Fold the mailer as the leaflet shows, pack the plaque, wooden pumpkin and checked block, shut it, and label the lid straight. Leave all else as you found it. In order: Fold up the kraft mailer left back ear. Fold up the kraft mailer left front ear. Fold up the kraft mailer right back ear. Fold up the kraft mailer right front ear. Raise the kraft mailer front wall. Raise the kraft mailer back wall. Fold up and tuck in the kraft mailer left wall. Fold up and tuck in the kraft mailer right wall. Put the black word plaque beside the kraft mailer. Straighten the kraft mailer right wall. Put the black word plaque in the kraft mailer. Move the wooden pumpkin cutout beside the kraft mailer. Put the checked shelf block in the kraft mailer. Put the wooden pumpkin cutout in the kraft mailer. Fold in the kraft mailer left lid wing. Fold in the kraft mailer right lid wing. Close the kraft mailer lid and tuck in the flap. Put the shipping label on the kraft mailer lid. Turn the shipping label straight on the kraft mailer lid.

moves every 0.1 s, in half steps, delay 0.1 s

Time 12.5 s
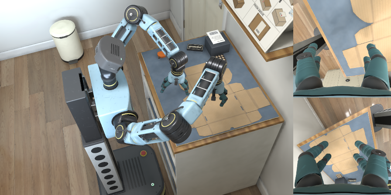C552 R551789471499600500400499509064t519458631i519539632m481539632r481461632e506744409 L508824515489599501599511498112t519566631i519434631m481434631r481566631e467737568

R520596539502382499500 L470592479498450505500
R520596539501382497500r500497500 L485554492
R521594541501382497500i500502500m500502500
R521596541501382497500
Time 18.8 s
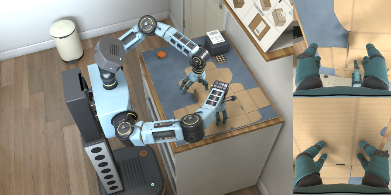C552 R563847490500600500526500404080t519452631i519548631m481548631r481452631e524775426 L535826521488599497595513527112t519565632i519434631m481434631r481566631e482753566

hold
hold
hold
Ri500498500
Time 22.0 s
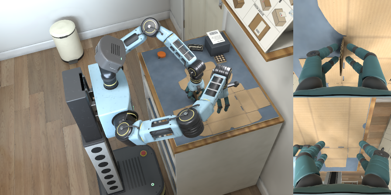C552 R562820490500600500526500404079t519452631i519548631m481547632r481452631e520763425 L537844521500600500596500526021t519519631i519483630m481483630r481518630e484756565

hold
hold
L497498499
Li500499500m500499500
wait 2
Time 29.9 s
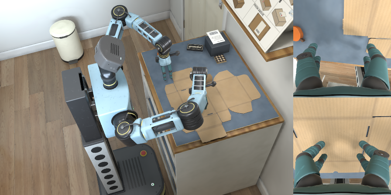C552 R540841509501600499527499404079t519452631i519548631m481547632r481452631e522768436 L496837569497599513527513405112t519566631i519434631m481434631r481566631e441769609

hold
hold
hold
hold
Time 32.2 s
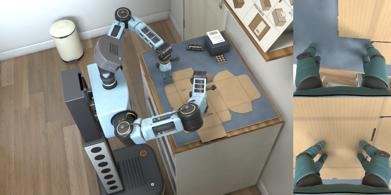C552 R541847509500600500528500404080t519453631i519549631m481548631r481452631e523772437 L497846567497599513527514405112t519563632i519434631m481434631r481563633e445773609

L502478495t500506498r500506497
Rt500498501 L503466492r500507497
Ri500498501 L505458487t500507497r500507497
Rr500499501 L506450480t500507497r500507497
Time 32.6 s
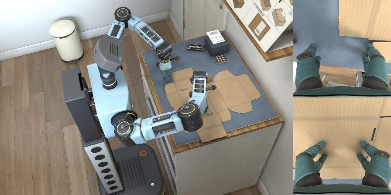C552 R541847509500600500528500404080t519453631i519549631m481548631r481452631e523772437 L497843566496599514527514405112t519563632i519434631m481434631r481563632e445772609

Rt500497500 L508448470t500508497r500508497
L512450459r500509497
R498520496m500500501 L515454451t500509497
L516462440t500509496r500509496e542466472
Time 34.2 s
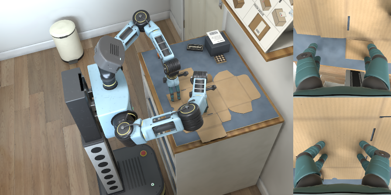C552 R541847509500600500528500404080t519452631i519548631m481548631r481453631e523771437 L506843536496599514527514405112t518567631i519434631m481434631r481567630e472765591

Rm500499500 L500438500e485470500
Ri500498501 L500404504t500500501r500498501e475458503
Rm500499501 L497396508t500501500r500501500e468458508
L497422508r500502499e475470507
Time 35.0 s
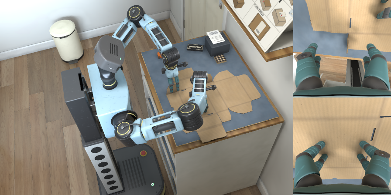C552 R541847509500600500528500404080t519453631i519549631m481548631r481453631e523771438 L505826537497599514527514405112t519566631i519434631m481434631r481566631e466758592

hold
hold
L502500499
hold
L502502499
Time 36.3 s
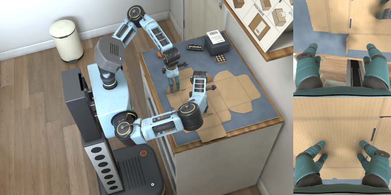C552 R541847509500600500528500404080t519452631i519548631m481548631r481453631e523771438 L506826537496599514527514405111t519563631i519436631m481436631r481564631e467758592

R545418444497500497500t500487500i500516500m500516500r500484500 L543490478495500498500t500496500i500510500m500510500r500490500
R567432416494500496500t500490499m500511499 L574490464489500496500t500495500i500504500m500504500r500496500
R584458397492500497500t500494499 L602494453485500496500i500504500m500504500r500496500
R595478387490500498500i500502499 L621502446482500495500t500498500
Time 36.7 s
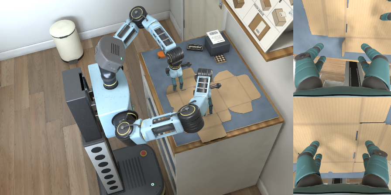C552 R547837502501600499528498404111t519437632i519564632m481564632r481436632e522767431 L512825535497599511527512405087t519552631i519449632m481449632r481550631e470759589

R601488385488500499500 L622512445484500494500t500493500i500512500m500512500r500487500
R599490386488500497500 L602544455487500495500t500497500i500503500m500503500r500496500
R596492385488500497500e500508476 L573576468489500496500t500491500i500511500m500511500r500489500
R596496385489500496500e501508482 L542588481t500503500i500496500m500496500r500505500
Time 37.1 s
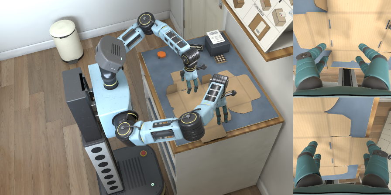C552 R563834484501600493528493404112t519434631i519566631m481566631r481434631e522768423 L531827526498600503528503404074t519546631i519456632m481456632r481543631e480763580

R591504392489500496500 L518578492496500495500
R569520420 L505552497t500505500
R539534451 Li500497499m500497499
R515532480
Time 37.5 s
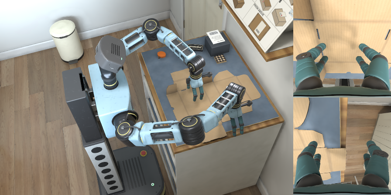C552 R578835466502599488527488405112t519434631i519566631m481566631r481434631e522769420 L537839524499600500528500404079t519548631i519453632m481453632r481546632e484770577

hold
hold
hold
hold
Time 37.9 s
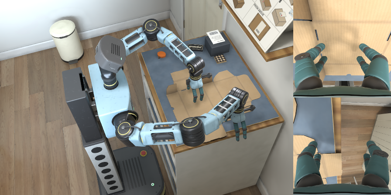C552 R581839464503599487528487405112t519434631i519566631m481566631r481434631e522771420 L537841524500600500528500404080t519548631i519452631m481452631r481548631e484770577

hold
hold
L496500502
R497498503 L495498503
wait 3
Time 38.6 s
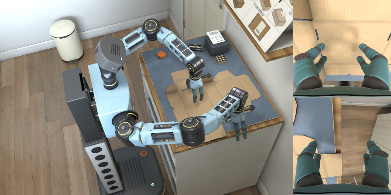C552 R581839464503599487527487405112t519434631i519566631m481566631r481434631e522771420 L536841524500600500528500404080t519548631i519452631m481452631r481548631e483770578

hold
R497518499497500499500 L497518499
R497536497 L497534499502500499500
R496542500 L497544499e507514492
R496534502 L497542499
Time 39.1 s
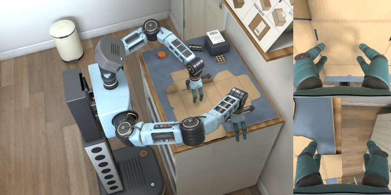C552 R580841464503599486527486405112t519434631i519566631m481566631r481434631e523772420 L536843524500600500528500404080t519548631i519452631m481452631r481548631e484771578

R498522501 L497534499
R497514499 L497526499
R495508509 L496520502r500501500
R493504519
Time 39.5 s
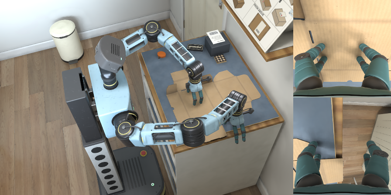C552 R580846464504599486527486405112t519434631i519566631m481566631r481434631e523774421 L536847524501600500528499404080t519548631i519452631m481452631r481547631e485772577

hold
Rr500499499 Lm500500501r500502500
Rr500496498 Li500500501
R499498507t500495498r500495498 Lt500501500
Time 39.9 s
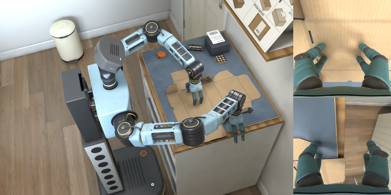C552 R580846465504599486527486405112t519437632i519566631m481566631r481438632e523775422 L536847524501600499528499404080t519547631i519451631m481452630r481547631e485773577

R499490507r500494498 Li500501501
R499478507t500494498r500493498
R498464510t500493498r500493497 Lt500502500r500504501
R496456515t500492497r500492497
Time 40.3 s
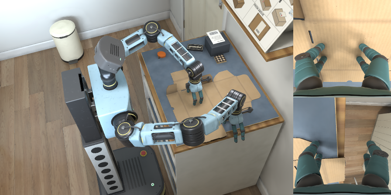C552 R580845466504599486527486405112t519438632i519566631m481566631r481438632e523774422 L536847523501600500528500404080t519547631i519451631m481452631r481547631e485773577

R493452523r500492496
R490448531t500492496r500491496
R489450543t500491496 Lm500501501r500505500
R484454551t500491496r500490496 Lt500499500i500502500
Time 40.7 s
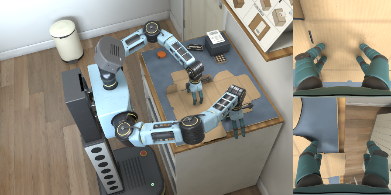C552 R579838467504599486527485405112t519437632i519566631m481566631r481437632e523771423 L536847523500600500528500404082t519549631i519451631m481451631r481546631e485773577

R482464561t500491496
R479474569t500491496 Lr500506500
R478490576r500493497
R479504578t500497499r500497499
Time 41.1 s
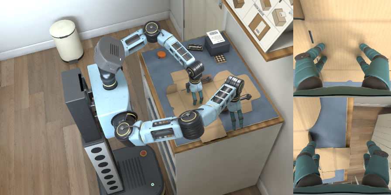C552 R577830476503599488527487405112t519430629i519566631m481566631r481430629e522769428 L536847524500600500528500404081t519549631i519452631m481452631r481547631e485773577

R478518576t500504502r500500501 L496520502
R479530574t500506503r500503501 Lt500498500
R480544567t500506503r500506503 Lr500506500
R482556557r500506502
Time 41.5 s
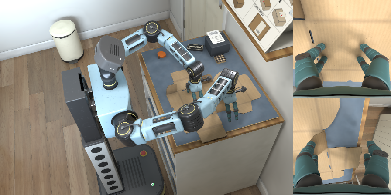C552 R573832488503599486527486405112t519431630i519566631m481566631r481428629e523770437 L536847524500600500528500404081t519549631i519452631m481453631r481548631e485773577

R487562543r500506502 Lt500498500
R492562530r500506502 Lm500499500
R494544516
R499520507t500499499r500501500
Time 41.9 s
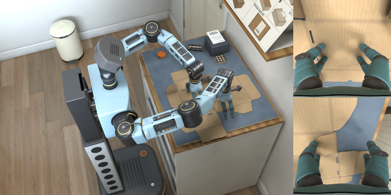C552 R571841496503599486527486405112t519435632i519566631m481566631r481434631e523775444 L536847524500600500528500404079t519548631i519453631m481453631r481548631e485773576

R497476503r500499500e495482504 Li500500501
R499440503 Lt500499501m500498501
R501404497
R499396487
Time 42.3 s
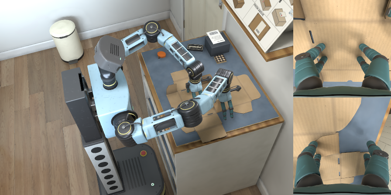C552 R571840497504599487527486405112t519434631i519566631m481566631r481434631e522774445 L536847524500600500528500404079t519547631i519452631m481453631r481548631e485772577

R484424470 Lr500504500
R465462452 Lt500501500i500500499m500498500r500501500
R443492429 Lr500497500
R425506414500500500500 Lr500496500
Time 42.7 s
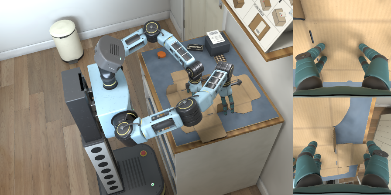C552 R569827493504599486527486405112t519434631i519566631m481566631r481434631e521767439 L536847524501600500528500404079t519547631i519452632m481452631r481553631e485772576

R413512403 Lr500495500
R410514401 Lt500502500r500495500
R410516401e467488381 Lr500495500
R408516402 Lt500503501
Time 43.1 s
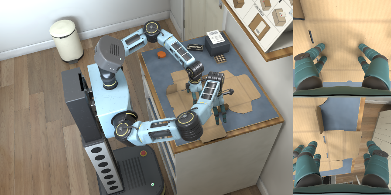C552 R556828479505599487527486405112t519434631i519566631m481566631r481434631e519763419 L536847523501600500528500404078t519546631i519452631m481452631r481550631e485772577

R408516402 Lm500499501
R407516400 Lt500504501r500496501
R410522401 Lr500499500
R415528407 Lr500501500
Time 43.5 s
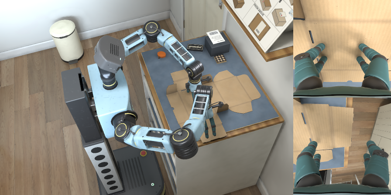C552 R542830462505599487528486405112t519434631i519566631m481566631r481434631e512762400 L536847524501600500528500404079t519547632i519452631m481452631r481547631e485772577

R436540433 Lt500504500
R462546460
R482538484e493508490 Lr500501500
Re500502500 Lt500505499
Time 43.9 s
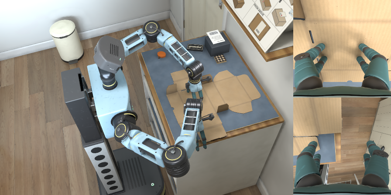C552 R531836450505599487527486405112t519434631i519566631m481566631r481434631e505768386 L536847524501600500528500404079t518547632i519452631m481452631r481547631e485773577

hold
hold
hold
hold
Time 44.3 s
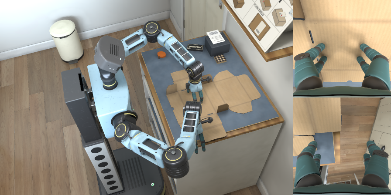C552 R530839449504599487527486405112t519434631i519566631m481566631r481434631e505768386 L536847524500600500528500404082t518550631i519452631m481452631r481547631e485773576

hold
R501500502 Lt500501500r500502501
R503502501
R503502503 Lt501500500
hold
Lt500499500
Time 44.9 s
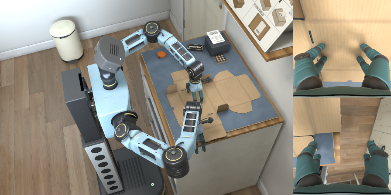C552 R531839449504599486527486405112t519434631i519566631m481566631r481434631e505768386 L536847524500600500528500404082t519550631i519452631m481452631r481547631e485773576

Lr500503501
Lt500498500
hold
R498510501
R499528503
R499538503 Lr500504501
R499536503
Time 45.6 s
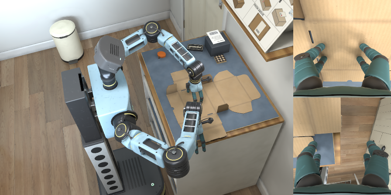C552 R531840449504599486527486405112t519434631i519566631m481566631r481434631e505768386 L536847524500600500528500404080t519549631i519452631m481452631r481547631e485773577

R499526503
R500518500
R498512505
R496506515 Lr500504500
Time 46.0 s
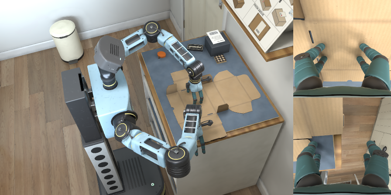C552 R530845450504599486527486405112t519434631i519566631m481566631r481434631e507770387 L536847524500600499528499404080t519549631i519452631m481452631r481547631e485773577

R494502520
hold
Lr500505500
Rr500495498
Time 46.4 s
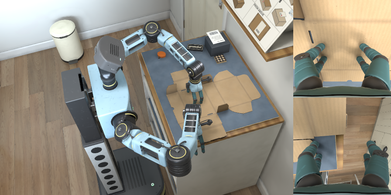C552 R530846451504599487527486405112t519438632i519566631m481566631r481438633e508770389 L536847523500600500528500404080t519549631i519452631m481451631r481547631e485773577

R498494505t500494498 Lr500506500
R498484505t500493498r500493497
R499472507t500492498r500492497 Lm500500501
R497462512t500491497r500491496 Lm500500501r500507500
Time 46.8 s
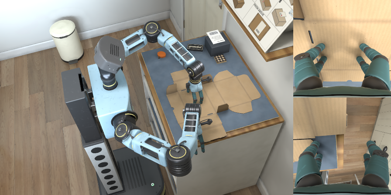C552 R530845451504599486527486405111t519438633i519566631m481566631r481438632e508770389 L536847523500600500528500404080t519549631i519452631m481451631r481547631e485773577

R496454520r500491496 Lm500501500
R493450528t500490496r500490496e501474513
R490450535t500490495e506470523 Lr500508500
R488452545t500489495r500489496e511468533
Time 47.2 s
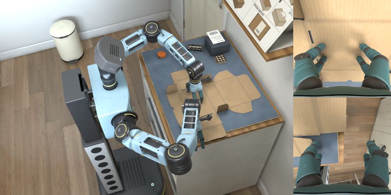C552 R529837453504599486527486405112t519438633i519566631m481566631r481437632e507767389 L536847524500600499528499404080t519549631i519452631m481451631r481547631e485773577

R484460556t500488494 Li500500501
R482470566r500489495
R481484573 Lr500508500
R480498575t500497499r500493497 Li500499501
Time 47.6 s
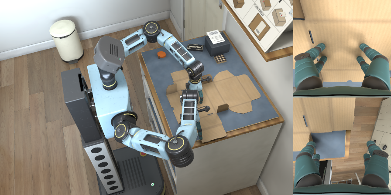C552 R527830462504599488528487405112t519428628i519566631m481566631r481430629e509762394 L536847524500600500528499404080t519549631i519453631m481452631r481548631e485773577

R478512576t500505503r500498499
R478524576t500508504r500501501
R479538569r500503501e529496577 Li500497500r500507499
R482552561t500508503r500503502
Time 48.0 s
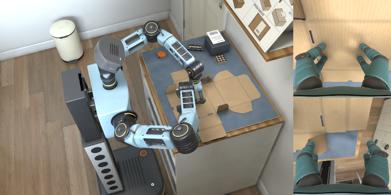C552 R524832474504599486527486405112t519429629i519566631m481566631r481428629e514760406 L536847524501600500528500404079t519549631i519454631m481453631r481548631e485773577

R485560549r500503501 Lm500499500
R490564535t500507502r500503501 Li500496500
R492556521t500506502r500503501 Lm500498501
R496538511t500506502 Lt499499500
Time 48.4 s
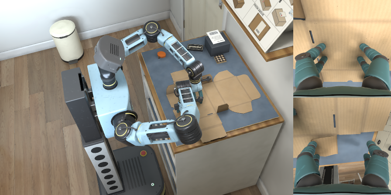C552 R521841482504599486527486405112t519433630i519566631m481566631r481432630e518761417 L536847524500600500528500404079t519548631i519453631m481453631r481549631e485773577

R499500503t500505502r500502501 Li500495500
R500454500r500502501
R501420497 Lt500500501r500506500
R503396492r500501501
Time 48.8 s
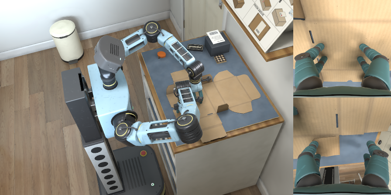C552 R521840483504599487527486405112t519437632i519566631m481566631r481434631e519762418 L536847524500600500528500404082t518548631i519450631m481452631r481549631e485773576

R502408490t500498499e477464480 Li500502500m500498500
R503440492t500496499r500499500 Lr500499500
Lt500499500i500501500m500500501r500498500
R500490500 Lt500496500i500507501m500507501r500492501
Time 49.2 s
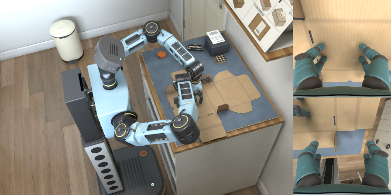C552 R521827481504599487528486405112t519435632i519566631m481566631r481434632e516757414 L536847524501600500528500404081t518547631i519450631m481452631r481553631e485773577

Lm500508501r500492501
Lt500497501i500506501m500507501r500493501
Lt500498501i500504501m500505501r500495501
Li500503500m500504500
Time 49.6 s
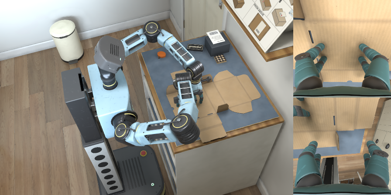C552 R521826481504599487527486405112t519434631i519566631m481566631r481434631e515756414 L536847524501600500528500404080t518547631i519451631m481452631r481552631e485773576

R501500502502500499500t500506500i500493500m500494500r500506500 Lt500499500i500502500m500503500r500497500
R504500505508500490500t500512500i500487500m500488500r500512500
R508500507517498479500i500488500m500488500 Li500501500r500498500
R510500508521498470500t500510499i500488500m500489500r500510499 Lm500502501
R511500510524498467500t500510500i500488500m500489500r500510500 Lt500500501
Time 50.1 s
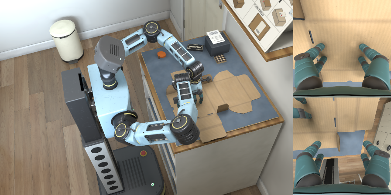C552 R522826482509599490527488404095t519444632i519555631m481556631r481443632e515756413 L536847524501600500528500404081t518547631i519451631m481452630r481552631e485773577

R511498510526498466500t500511500i500488500m500489500r500510500
R511502510527496468500t500512500i500488500m500489500r500511500 Lm500501501
R508516507520498476500t500511500i500489500m500489500r500510500
R504534505t500511500i500488500m500489500r500510500
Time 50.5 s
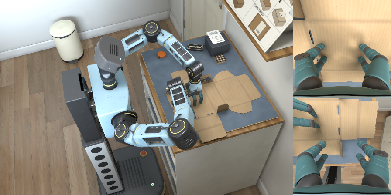C552 R524826484527596504527497404069t519457631i519542631m481544631r481454632e513755407 L536847524501600500528500404081t518548631i519451631m481452630r481551631e485773577

R502544504t500512500i500488500m500489500r500511500e509510509
R500546504t500510500i500490500m500488500r500511500e511510510
R498542501t500505500i500495500m500495500r500511500e510510511
R498534501t500503500i500497500m500495500r500506500
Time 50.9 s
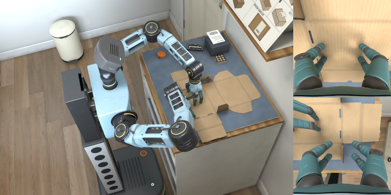C552 R525832484533594509527500404042t519471631i519529631m481531632r481466632e513757407 L536847524501600500528500404080t518548631i519451631m481452631r481551631e485773577

R500522500t500502499i500497499m500497499r500502499
Rt500501500i500498500r500502500
Ri500499500r500502500
Rm500499500r500502500
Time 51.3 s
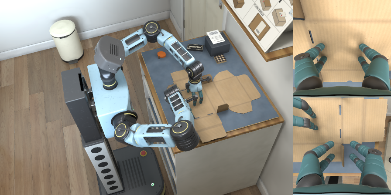C552 R525836484533594509527500404036t519474631i519526631m481527631r481472631e514758408 L536847524501600500528500404080t518548631i519451631m481452631r481551631e485773577

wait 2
Rt500498500i500502500m500495502r500506501
Rm500488497r500513497
Ri500502500m500487497
Rm500488496r500512496
